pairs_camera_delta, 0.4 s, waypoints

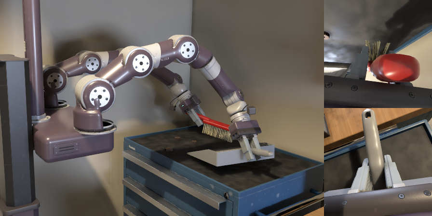R 307 161 1233, 24 89 -39, -90 6 -42, 26. L 183 61 1692, 57 82 -6, 59 -36 73, 36. Camera 1435, 2 -98 -21

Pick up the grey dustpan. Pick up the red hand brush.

R: position x=-29 y=+31 z=+10 rotation rx=-0.8 ry=+3.5 rz=+0.9 grip=-26 | L: position x=-28 y=+18 z=-6 rotation rx=-8.7 ry=-5.5 rz=-1.4 grip=-35
